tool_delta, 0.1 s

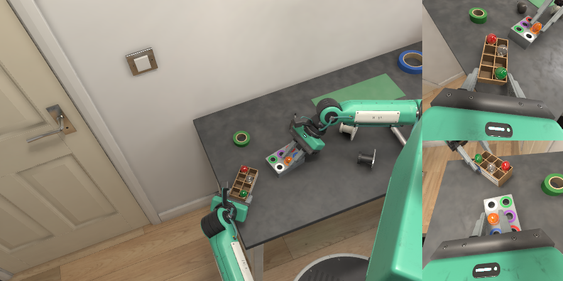R 144 1089 654, -59 74 -34, -50 0 87, 28. L -30 1118 540, 30 64 71, 92 0 -39, 63. Camera 1141, -9 82 56, 99 11 0

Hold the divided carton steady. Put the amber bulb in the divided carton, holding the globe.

R500500500500500500497 L500499500500500500497
